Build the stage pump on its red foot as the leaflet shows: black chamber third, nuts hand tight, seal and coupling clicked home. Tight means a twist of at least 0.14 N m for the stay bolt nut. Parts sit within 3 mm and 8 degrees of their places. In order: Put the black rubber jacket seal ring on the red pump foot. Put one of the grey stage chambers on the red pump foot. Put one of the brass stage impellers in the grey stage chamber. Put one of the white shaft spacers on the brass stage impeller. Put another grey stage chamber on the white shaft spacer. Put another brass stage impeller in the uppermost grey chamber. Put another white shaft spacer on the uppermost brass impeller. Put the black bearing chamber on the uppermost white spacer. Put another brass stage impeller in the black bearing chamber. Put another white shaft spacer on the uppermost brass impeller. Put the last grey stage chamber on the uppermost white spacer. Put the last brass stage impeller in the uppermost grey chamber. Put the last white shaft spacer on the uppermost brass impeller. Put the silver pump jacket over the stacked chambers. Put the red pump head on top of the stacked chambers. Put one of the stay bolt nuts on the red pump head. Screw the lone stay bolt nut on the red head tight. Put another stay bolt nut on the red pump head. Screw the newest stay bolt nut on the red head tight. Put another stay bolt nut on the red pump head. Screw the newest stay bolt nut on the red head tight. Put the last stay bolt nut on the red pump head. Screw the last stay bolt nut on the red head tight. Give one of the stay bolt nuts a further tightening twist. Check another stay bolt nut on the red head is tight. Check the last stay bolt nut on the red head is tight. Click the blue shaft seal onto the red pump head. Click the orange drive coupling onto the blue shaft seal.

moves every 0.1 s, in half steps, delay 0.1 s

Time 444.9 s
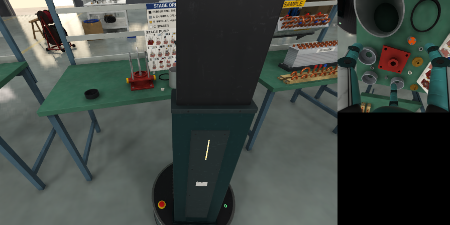C537 R532597523500600500504500600148t500416653i573542653m427542653e532514480

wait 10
R499498508504496501500t500506500i495497500m505497500
R499498514508490501500t500512500i490494500m510494500
R497502514508472501500t500511500i490494500m510494500
R496504511507452503500t500508500i491495500m509495500
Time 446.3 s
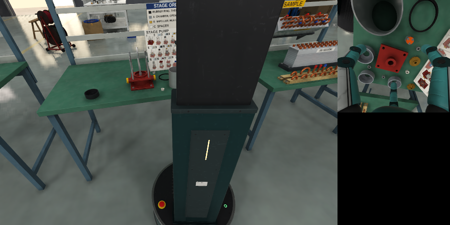C537 R531597525499600503499497600133t500425653i565537653m435537653e532515479

R493506505505434505500t500506500i491495500m509495500
R492510499502426502500t500505500i491495500m509495500
R495508495498426500500t500506500i491495500m509495500
R497502493496432499500t500507500i491495500m509495500
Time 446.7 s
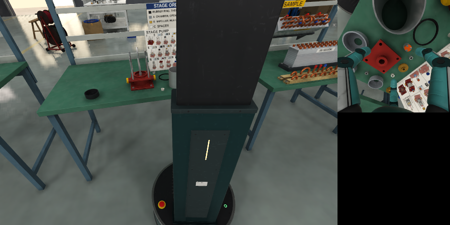C537 R530599526495600504453494588111t500434653i554531653m446531653e529519477

R501498494496448499500t500508500i490494500m510494500
R501498496496466497500t500508500i490494500m510494500
R500498498498484498500t500508499i490494497m510494497
Rt500508500i490494492m510494492
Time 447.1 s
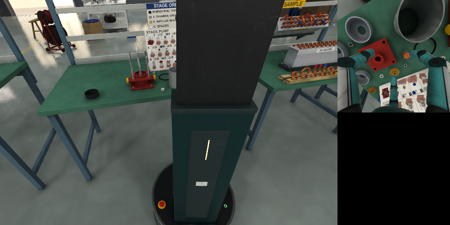C537 R530599524495600499426496567086t500444653i542524653m458524653e526522474

R500500500t500508500i490494488m510494488
Rt500511497i490494487m510494487
Rt500512492i490494492m510494492
Rt500512488i491495496m509495496
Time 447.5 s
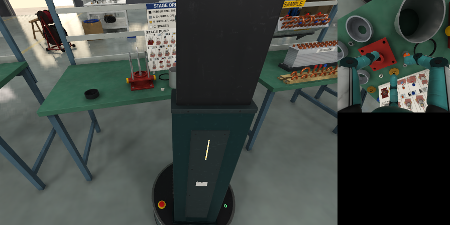C537 R530599524495600499426497567056t500456651i528516639m472516639e526522473

Rt500512488 B506500500
Rt500510492i495497499m505497499 B518500500
Rt500507496 B534500500
Rt500505499i497498500m503498500 B547500500
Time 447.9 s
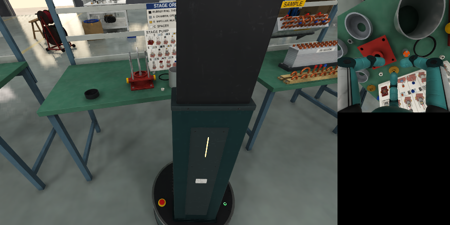C537 R530598528495600500426496567033t500471637i520512636m480512636e526522476

Rt500505500 B556500500
Rt500505500 B559500500
Rt500503499i499499499m501499499 B559500500
Rt500504498i496498497m504498497 B554500499
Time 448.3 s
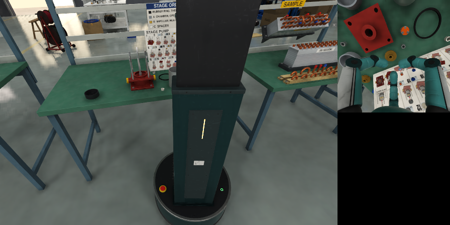C537 R531599553495600499426497567026t500477637i518510637m482510637e527522498

Rt500501500i501500500m499500500 B545500499
B531500500
Rt500500501 B515500500
hold
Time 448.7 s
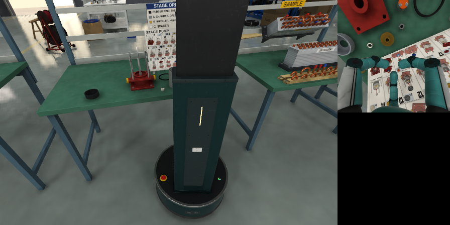C537 R532599570495600499426497567025t500479636i518510636m482510636e528522517

hold
hold
hold
hold
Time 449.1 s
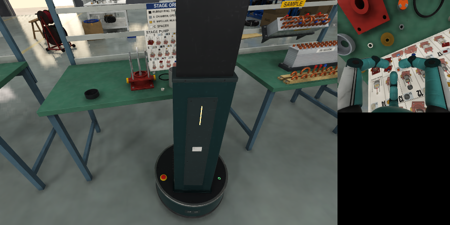C537 R532598569495600500426496567025t500479636i518510636m482510636e528522518

hold
hold
hold
R492504488500492500500
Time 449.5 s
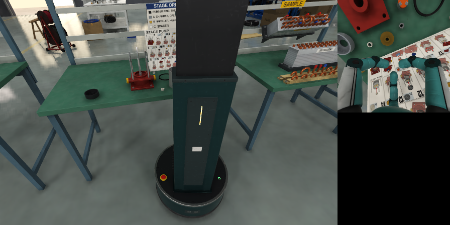C537 R532599570495600499426497567025t500479636i518510636m482510636e528522518

R483512481500480498500
R466528467500462498500
R450538454502446498500
R439546435503430496500
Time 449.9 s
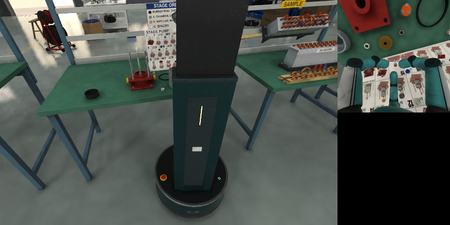C537 R527603565496600499414497551025t500479636i518510636m482510636e525528513

R431550426505420497500
R427554423505414497500
R431556426503414496500
R439552433500424498500
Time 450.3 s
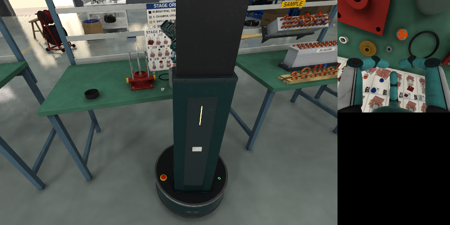C537 R512613550499600500400499495025t500479636i518510636m482510636e520542492

R449546446500436498500
R466538463502456500500
R479528480502474500500
R491516492
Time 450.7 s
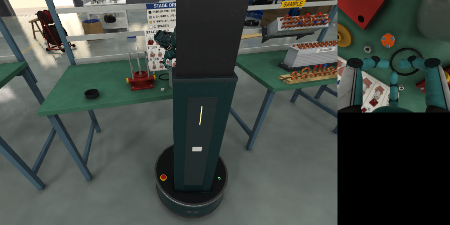C537 R503622540501600500411501455025t500479636i518510636m482510636e520548478

hold
R500500500500500502500
hold
hold
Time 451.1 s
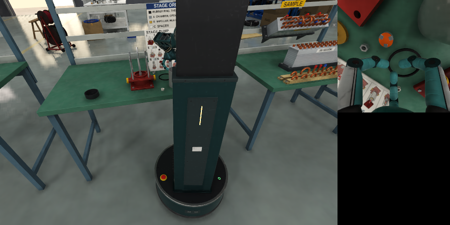C537 R502623539500600500412500452025t500479636i518510636m482510636e520548476

R502512500
R502524500
R501536504
R501542506
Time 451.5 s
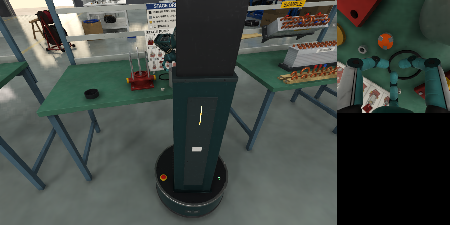C537 R503627539500600500412500452025t500479636i518510636m482510636e520548477

R499536504
R500524500
R500510500500500500500
hold
